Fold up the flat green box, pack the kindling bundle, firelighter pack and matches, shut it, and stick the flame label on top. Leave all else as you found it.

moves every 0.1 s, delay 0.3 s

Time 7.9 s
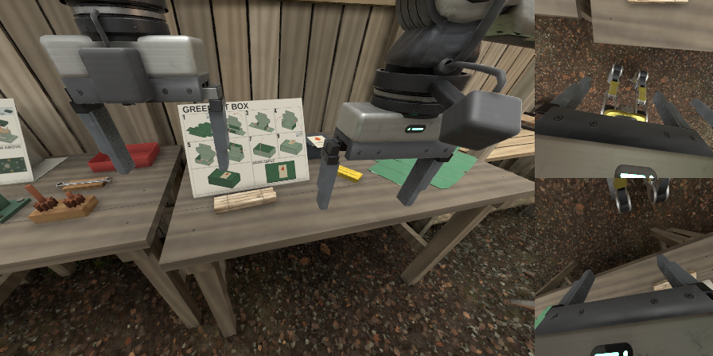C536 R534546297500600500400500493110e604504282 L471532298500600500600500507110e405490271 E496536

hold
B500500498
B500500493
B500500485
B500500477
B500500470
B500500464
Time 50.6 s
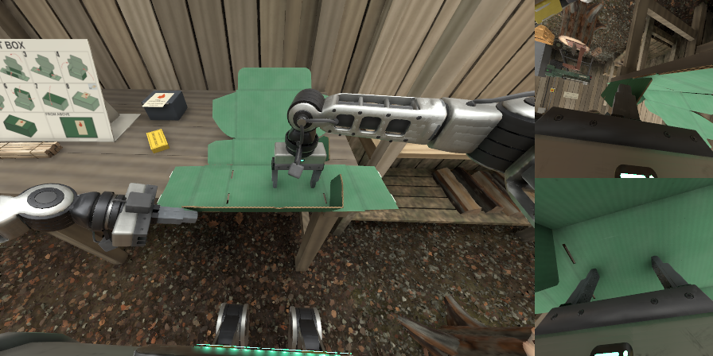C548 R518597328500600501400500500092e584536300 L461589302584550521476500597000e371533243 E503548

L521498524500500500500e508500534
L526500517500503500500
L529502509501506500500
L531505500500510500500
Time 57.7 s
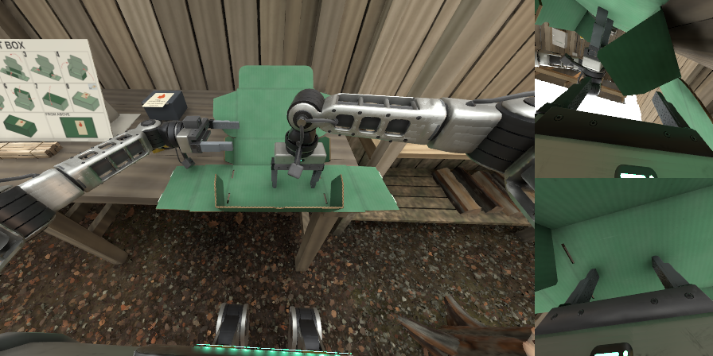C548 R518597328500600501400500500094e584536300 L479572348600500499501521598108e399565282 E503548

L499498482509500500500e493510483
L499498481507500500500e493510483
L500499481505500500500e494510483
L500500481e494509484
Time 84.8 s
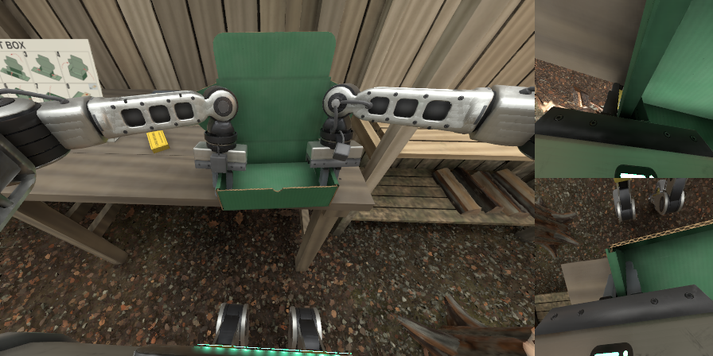C548 R538594319502595467400501496009e594530295 L472595318492595470600509502017e413538302 E503548

hold
L501506495490499496510
L502496496491497492492
L501495497492497495482
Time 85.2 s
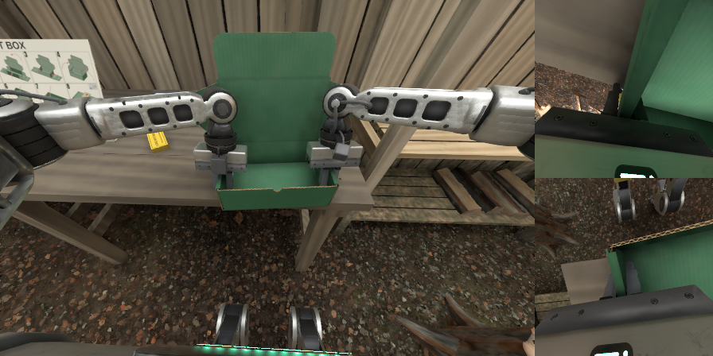C548 R538594320502595467400500496009e594530295 L472595319492596472600509502016e412538302 E503548

L500499498
L500500498495500500500
hold
hold
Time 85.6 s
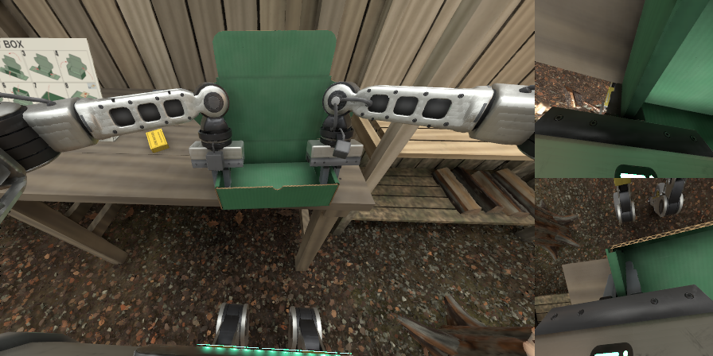C549 R538593319502594465400500496009e594530295 L473593318501595467600501504009e410538300 E503548

R498502501 L497500500
R486499509498501499500 L486497508497502501500
R473496518497502499500 L472493518498503501500
R464497523498504500500 L464495525499504500500e490491495
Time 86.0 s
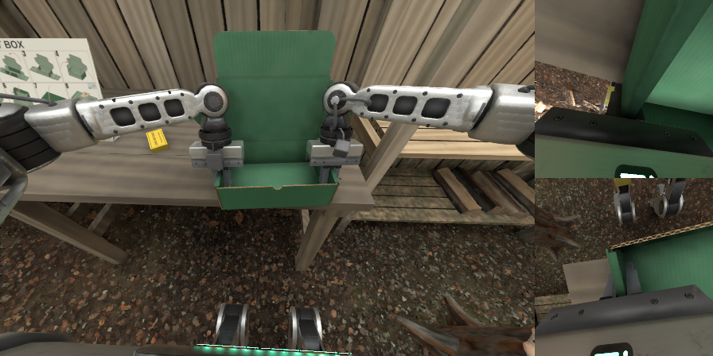C548 R537593319502594465400500496009e593530295 L472593318501594466600500504009e410538300 E503548

R462499522500505499500 L462498528500505500500
R463500520501505499500 L463499527501505500500
R466501519501505500500 L466499525501504500500
R473501515501504500500 L473499520501504500500
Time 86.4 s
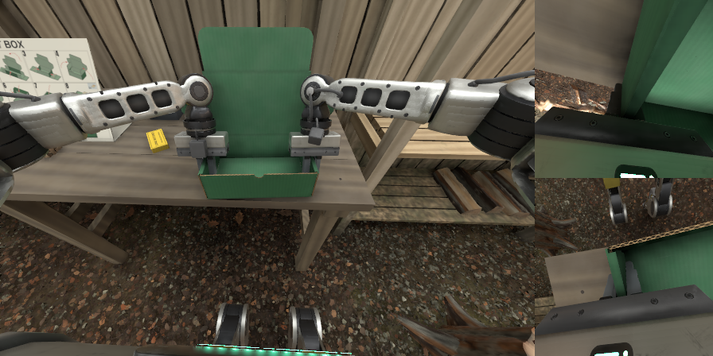C549 R523592327501592461400501499009e577531302 L458592327500593463600501501009e406536298 E503548

R481502511 L481501514
R490505506501503500500 L490504508
R497508502 L496507503500502501500
R500508501 L499506501
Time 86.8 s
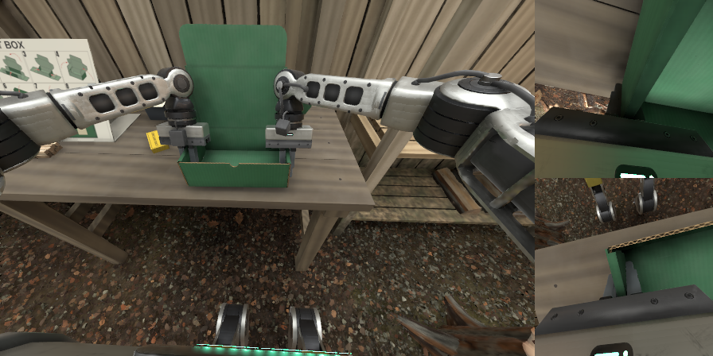C549 R511592333500592462400501502009e563533305 L446592336499593464600500497009e405536297 E503548

R500507501498501500500
hold
hold
R501505500497501500531 L500502499497502501531
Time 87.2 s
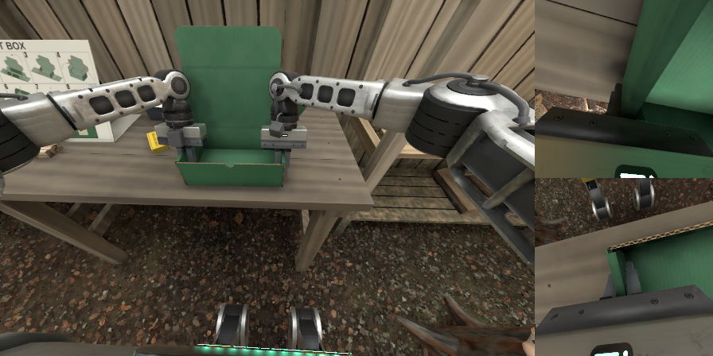C548 R510593334500594465400501503009e562533305 L445593338498594467600501497009e405537297 E503548

hold
hold
hold
R501500499 L500498500499500500500
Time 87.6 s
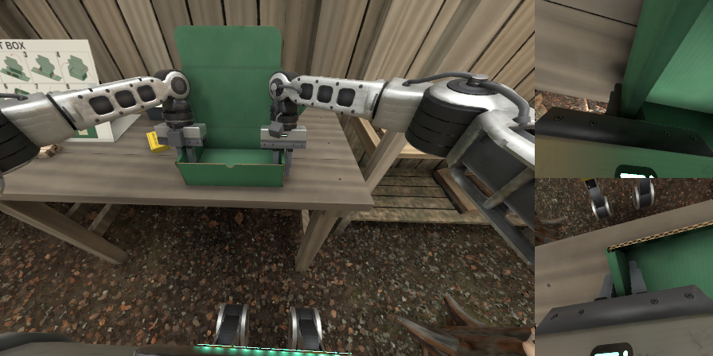C548 R510593334500594465400501504040e562533305 L445594337498594466600501496040e405537297 E503548

R501482499 L500480501
R501465499 L500463501e500479502
R501471498 L500471500e500481501
R501490499 L500490500
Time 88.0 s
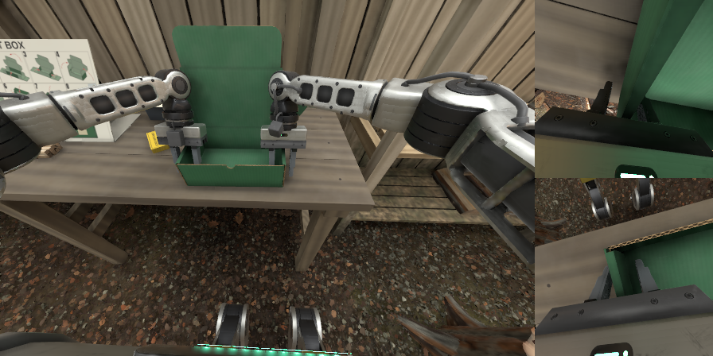C549 R510588334500593463400501504040e562531304 L445587337498594465600501496040e405535297 E503548

hold
hold
R500500499
hold
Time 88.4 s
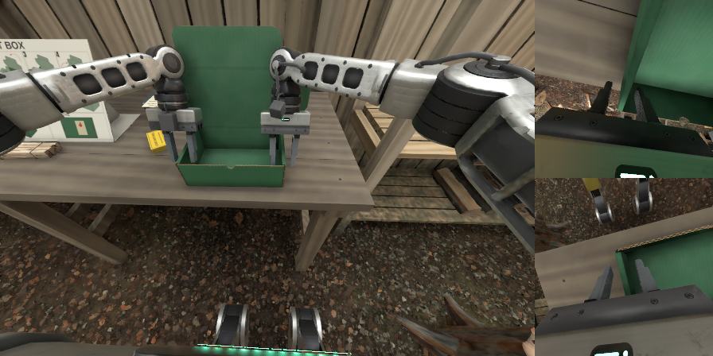C549 R510583334499593463400501504040e562528305 L445583337498593465600501495040e405531297 E503548

R502487500e500500501 L500488500e500490500
R505464501e503480498 L500466499e500471499
R517459502502506499500e516472496 L501452496505500500500e494464493
R536476505505517497500e538481492 L503453491515500499500e482471483
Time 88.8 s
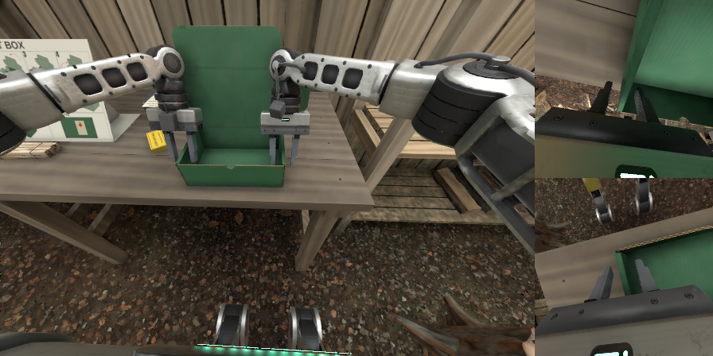C549 R510581334500593462400501504040e563528304 L445580337498593464600501495040e405528297 E503548

R551493507506524496500e550491487 L505459488522500499500e473480476
R556500508506526495500 L506460486526500499500e472484472
R556502508507525495500 L506459485528500498500e474486471
R557503508507525495500 L506459484528500498500e478487472
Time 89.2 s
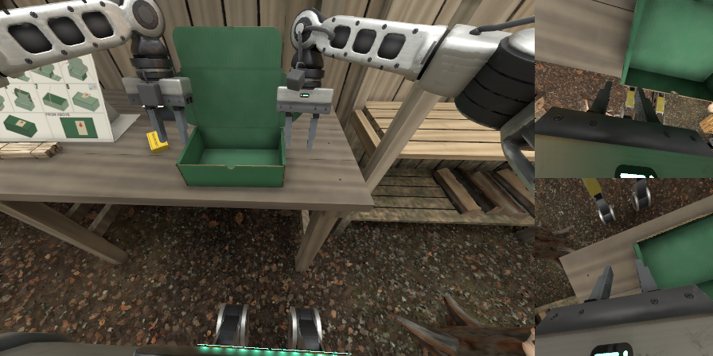C549 R528569336495595470405505531040e577519301 L447559333498599489600501495040e398516290 E503548

R557503508506525495500 L506459484528500499500e482488474
R557503508506524495500 L506458484528500499500e485489476
R557502509507524495500 L506458483528500498500
R558502508507525495500 L506457483528500498500
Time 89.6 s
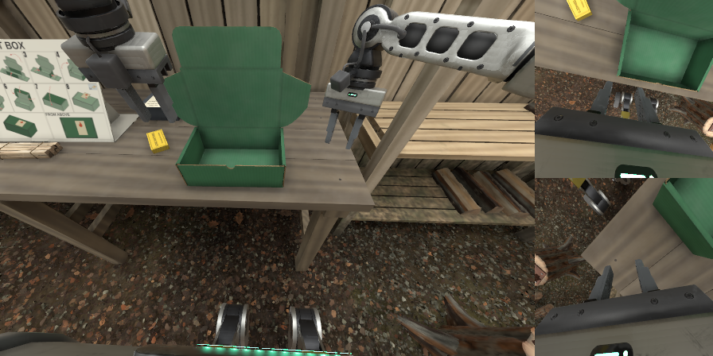C549 R550571340493598481421506562040e596518292 L449542327500596528600501496040e388510278 E503548

R558503508507525495500 L505467487521500499500
R558503509507524495500 L503485494509500500500
R544502507505519496500 L500497500502500500500
R520501503502509498500
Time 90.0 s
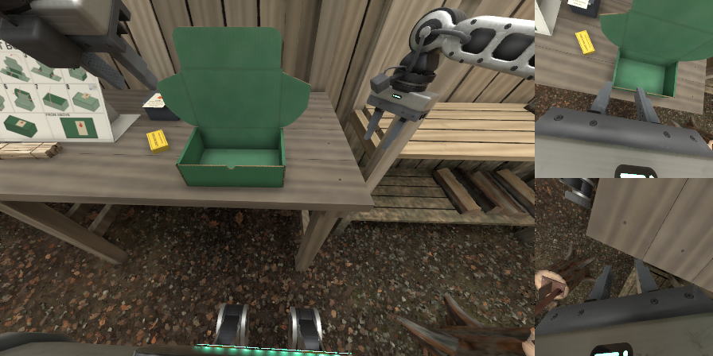C548 R579572344496600496455502589040e609519282 L452524319502577564600500496040e384507270 E503548

hold
R500500500
R500500500
B500500499
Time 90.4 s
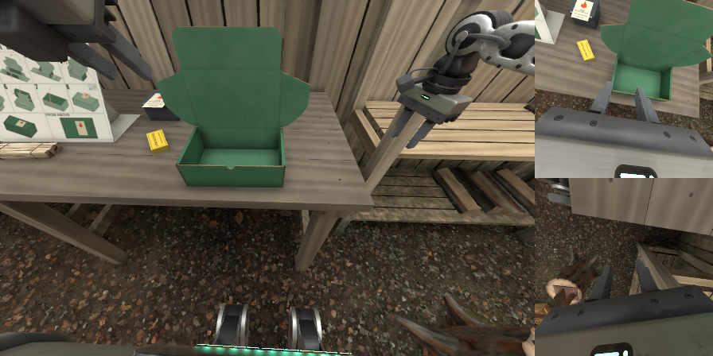C549 R588572345498600499467500594040e613520278 L452524319502576565600500496040e384506270 E503548

B499500494
B498500488
B497500482
B497500476
L501500500 B496500470
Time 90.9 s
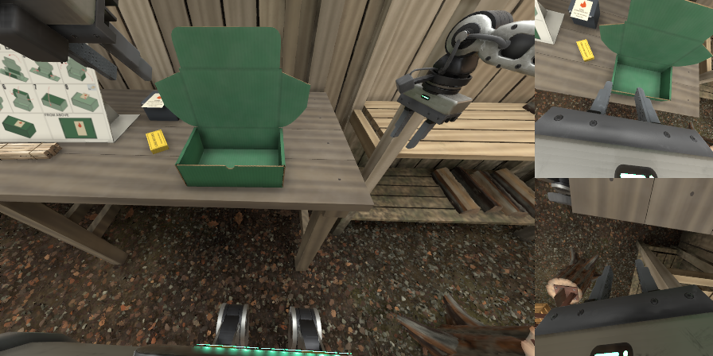C549 R588572345498600499466500594040e613520277 L452524319502576565600500496040e384506270 E503548

R501500500 B495500465
R501500499 B494500460
B493501454
B492501449
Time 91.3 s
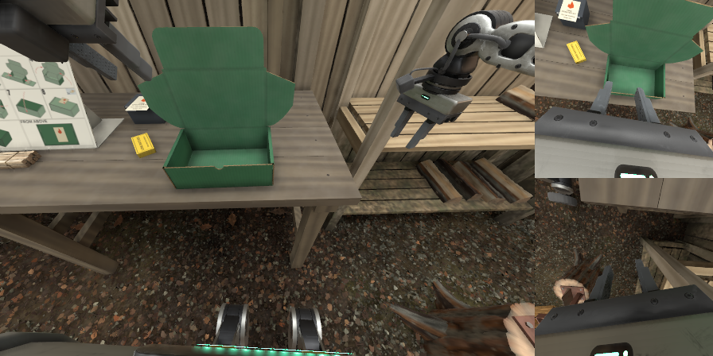C549 R588572345498600499466500594040e614520276 L452524319502576564600500496040e385506271 E503548

B491500444
B491500440
R501500500 L501500500 B491501436
B490501432
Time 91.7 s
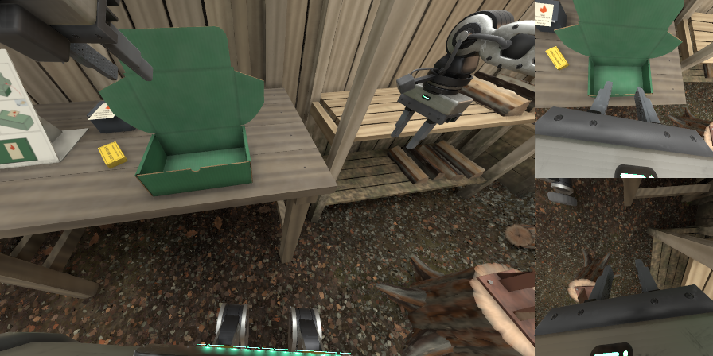C549 R588572345498600499466500594040e614520274 L452524320502576564600500496040e385506272 E503548

R500500499 B489501429
L501500499500501500500 B489500426
B489500423
L500500500 B488501421
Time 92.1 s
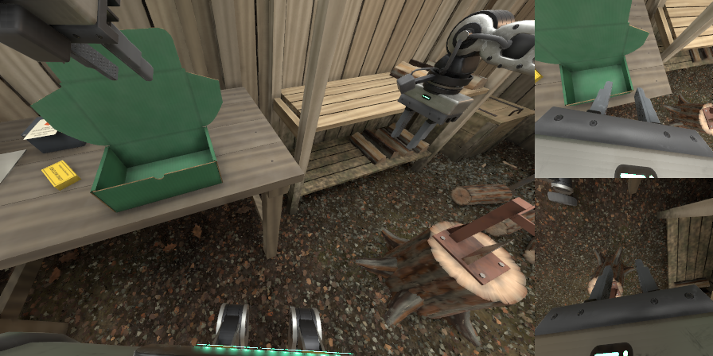C549 R588572345498600499466500594040e615520273 L452524320502576564600500496040e386506273 E503548

B488501419
B488501418
B488501418
B488501417
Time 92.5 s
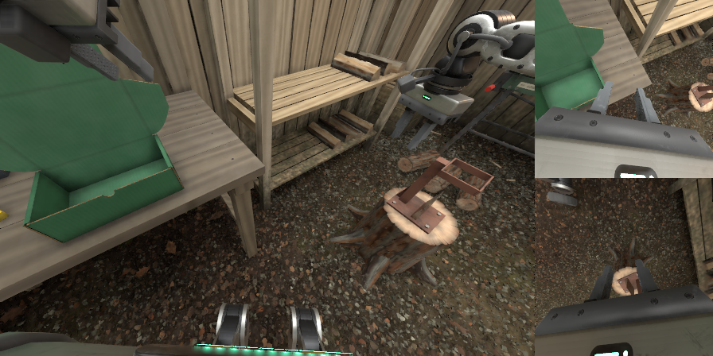C549 R588572345498600499466500594040e615520273 L452524319503577564600500495040e386506273 E503548

R500500500 B487501417
B487501418
B488501419
B489501420
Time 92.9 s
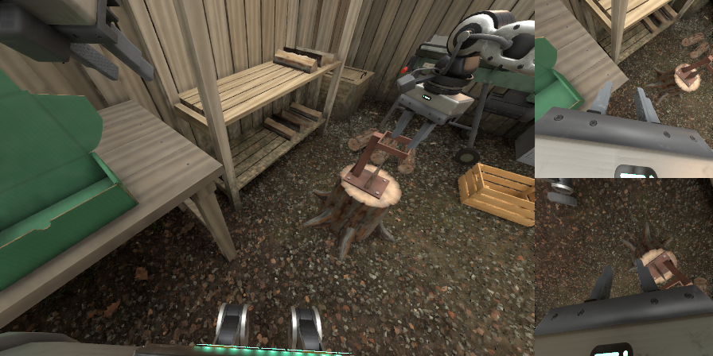C549 R588572345498600499466500594040e613520277 L452524319503577564600500496040e384506270 E503548

B489501422
B489501424
B489501427
B489500431
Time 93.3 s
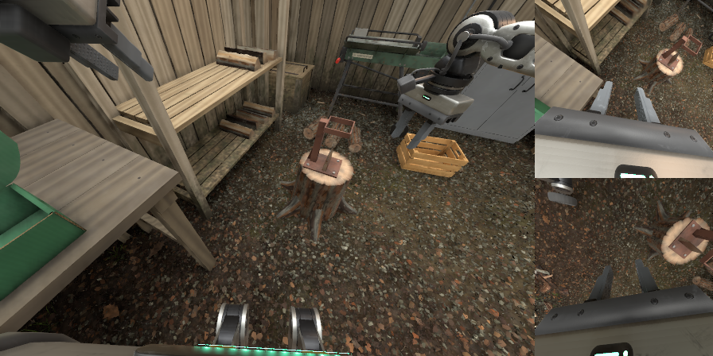C549 R588573345498600499466500594040e615520273 L452524319503577564600500496040e386506273 E503548

B490500434
B491501438
B491501442
L499500500 B492500446
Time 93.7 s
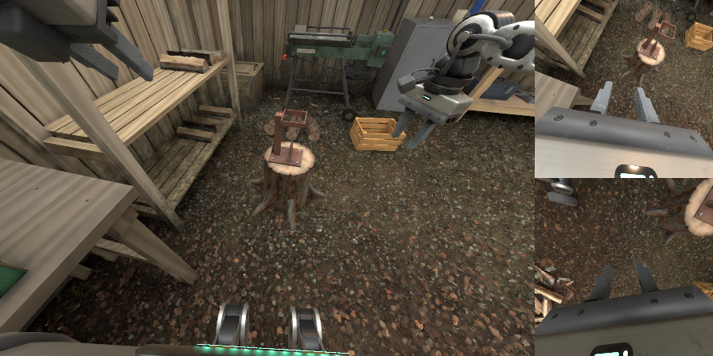C549 R588572345498600499466500594040e615520274 L452524319503577564600500496040e385506272 E503548

B493500451
R500500501 B494500457
B494500462
R499500500 L499500500 B495500467
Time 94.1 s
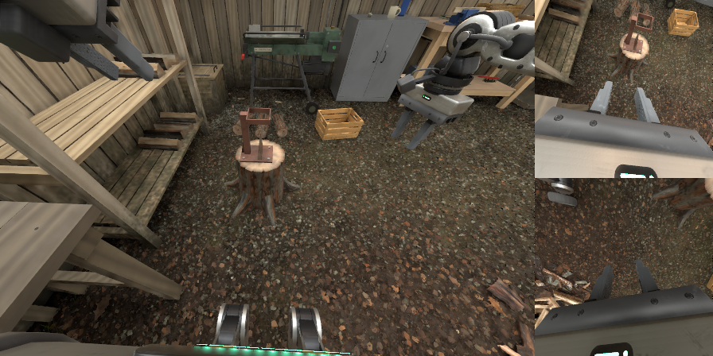C548 R588572345498600499466500594040e614520275 L452524319503576564600500496040e385506272 E503548

B496500473
B497500479
R499500501 L499500500500499500500 B498500485
B499500491
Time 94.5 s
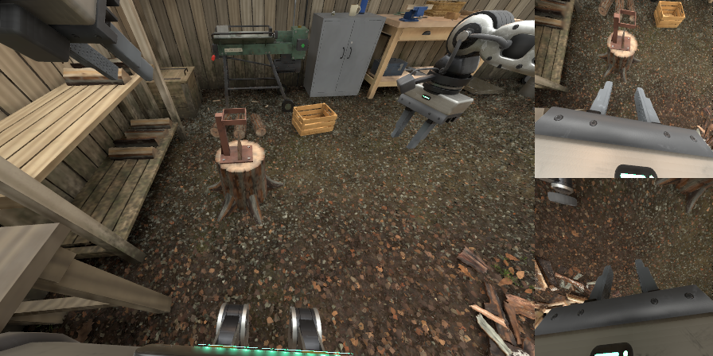C549 R588572345498600499466500594040e613520278 L452524319503576564600500496040e384506270 E503548

hold
B497500500
B494500500
B490500500
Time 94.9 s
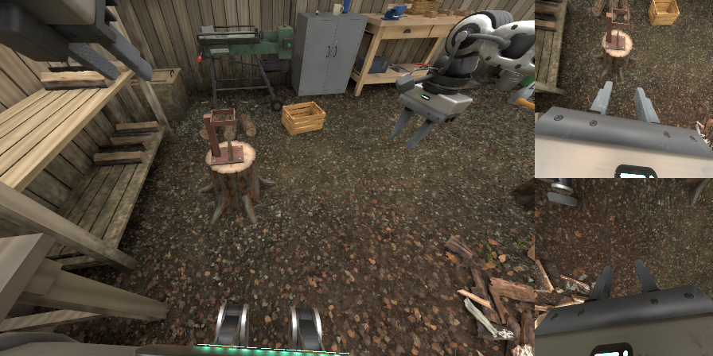C549 R588572345498600499466500594040e613520278 L452524319502576564600500496040e384506270 E503548

B485500500
B481500501
B478500501
B474500500
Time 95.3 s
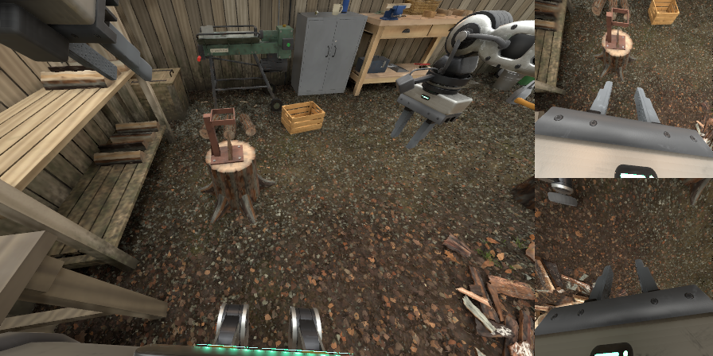C549 R588573345498600499466500594040e613520277 L452524319502577564600500496040e384506270 E503548

B470500500
B466500501
L500500499 B463500501
B460500500
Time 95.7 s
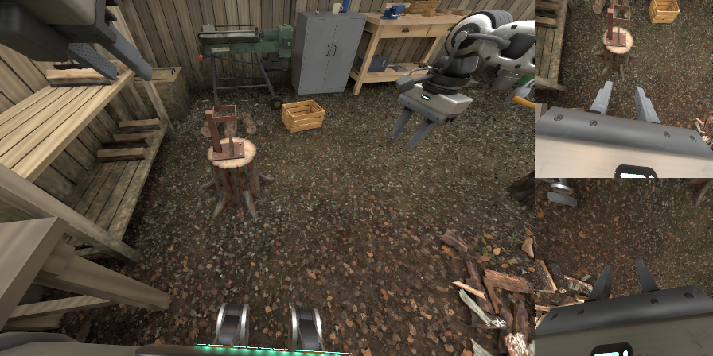C549 R588573345498600499466500594040e613520276 L452524319502577564600500496040e384506268 E503548

B456500500
B453500501
B450500501
B447500501
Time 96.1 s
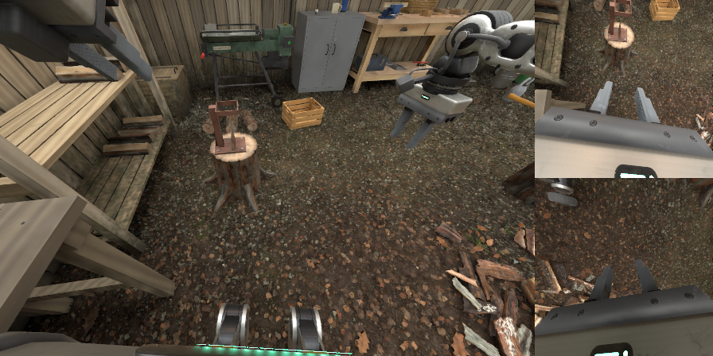C549 R588573345498600499466500594040e613520275 L452524319502576564600500496040e384506267 E503548

B444500501
B442500501
B439500501
B437500502
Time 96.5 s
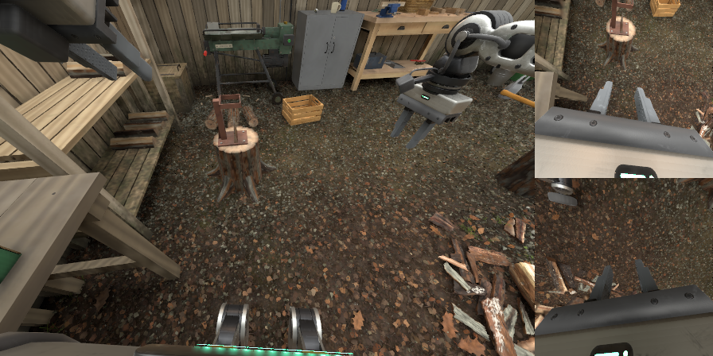C549 R588572345498600499466500594040e613520274 L452524319502576564600500496040e384506266 E503548

B435500502
B433500501
B432500501
B430500501
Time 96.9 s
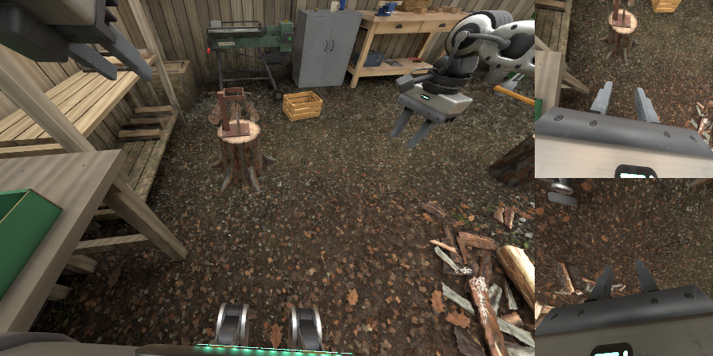C549 R588572345498600499466500594040e613520274 L452524319502576564600500496040e384506266 E503548

B429500501
B428500501
B427500502
B427500502
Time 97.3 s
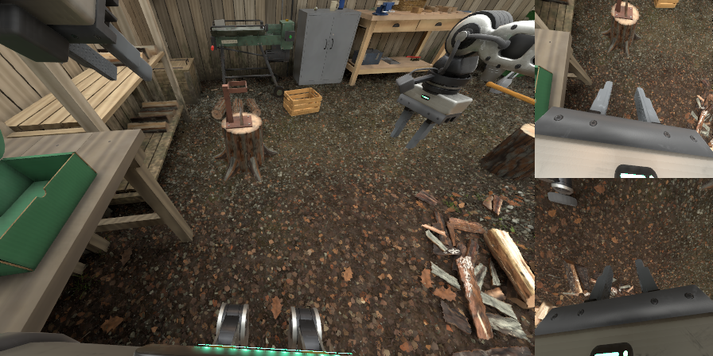C549 R588572345498600499466500594040e613520274 L452524319502576564600500496040e384506266 E503548

B426500501
B426500501
B426500501
B427500501
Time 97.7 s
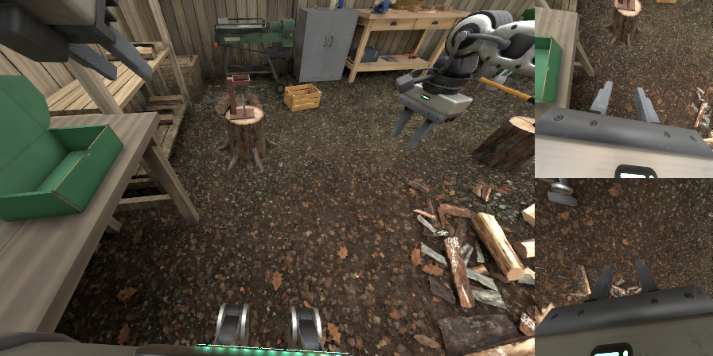C549 R588572345498600499466500594040e613520278 L452524319502576564600500496040e384506270 E503548

B427500501
B428500502
B429500502
B430500501
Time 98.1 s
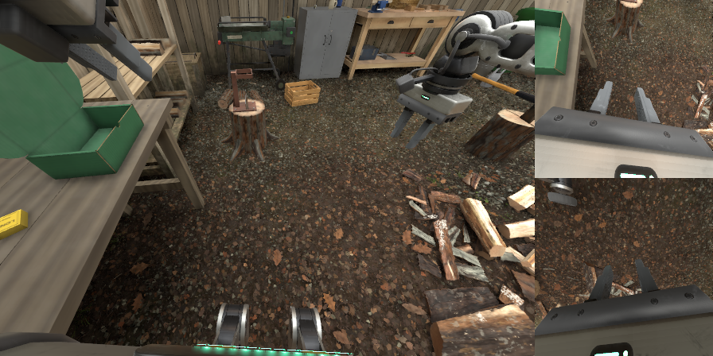C549 R588572345498600499466500594040e613520274 L452524319502576564600500496040e384506266 E503548

B432499501
B433499501
B435500501
B437500501
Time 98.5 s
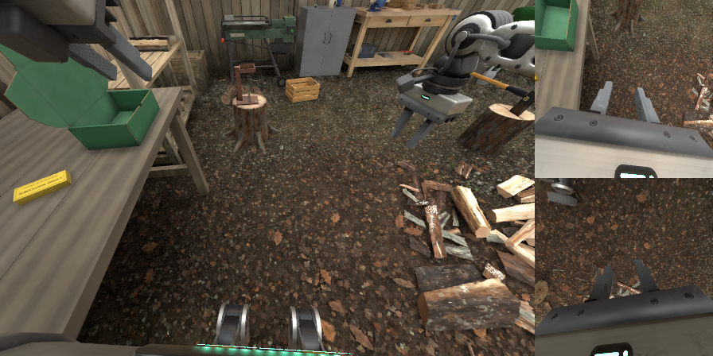C549 R588572345498600499466500594040e613520274 L452524319502576564600500496040e384506266 E503548

B439500501
B442500501
B445500501
B447500501
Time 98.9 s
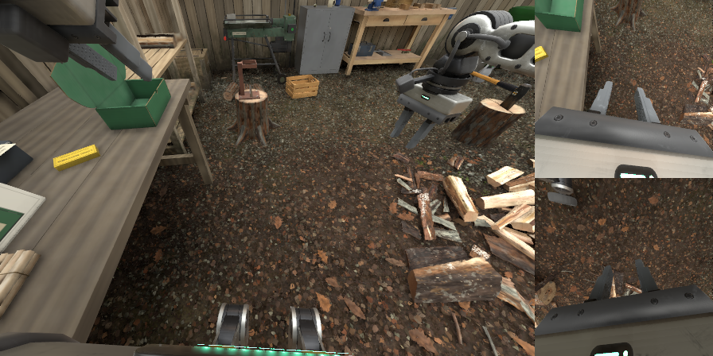C549 R588572345498600499466500594040e613520278 L452524319502576564600500496040e384506270 E503548

B450500501
B453500501
B456500501
B459500501
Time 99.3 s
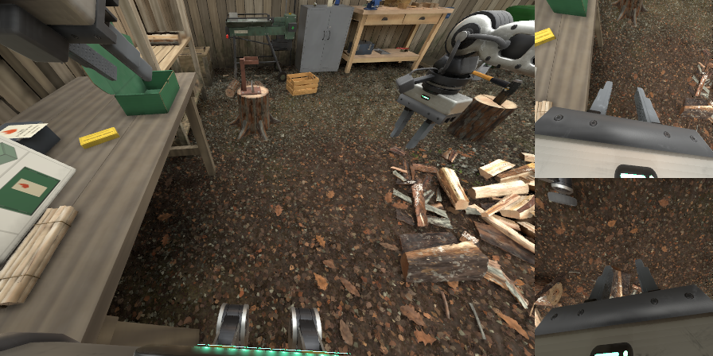C549 R588572345498600499466500594040e613520275 L452524319502576564600500496040e384506267 E503548

B463500501
B467500501
B470500500
B474500500
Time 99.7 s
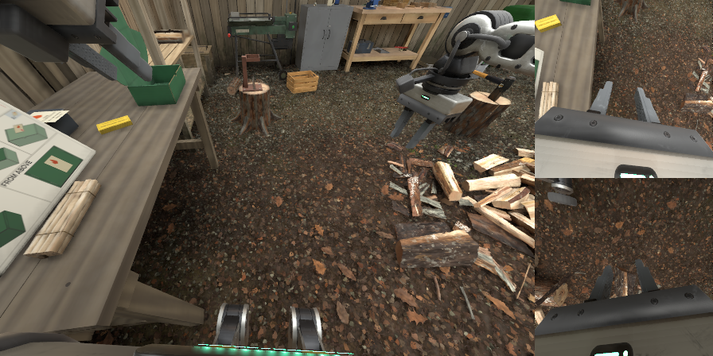C548 R588572345498600499466500594040e613520276 L452524319502576565600500496040e384506268 E503548

B478500501
B482500501
B485500500
B489500500
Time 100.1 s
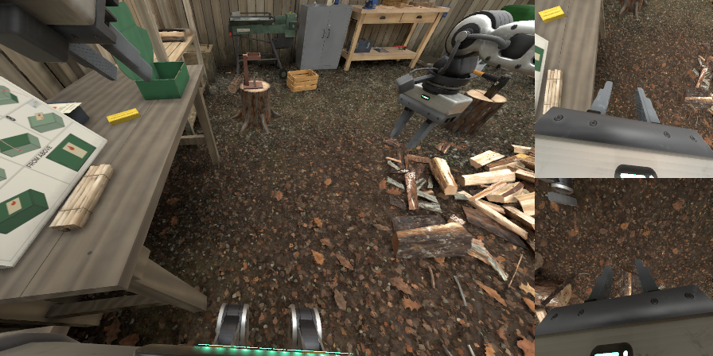C548 R588572345498600499466500594040e613520278 L452524319502576565600500496040e384506270 E503548

B494500500
hold
B500500504
B500500511
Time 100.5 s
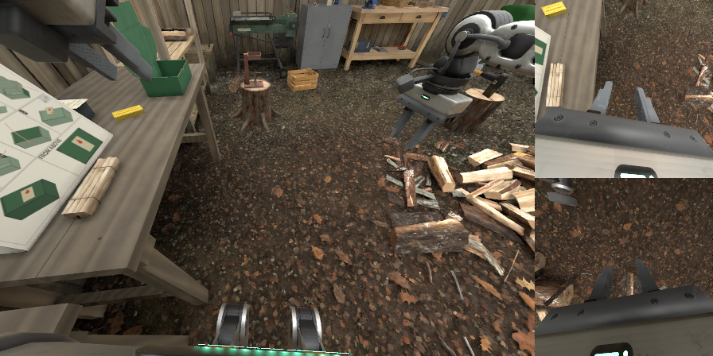C548 R588572345498600499466500594040e613520278 L452524319502576565600500496040e384506270 E503548

B499500518
B499500525
R499500500 L499500500 B500500532
B500500539
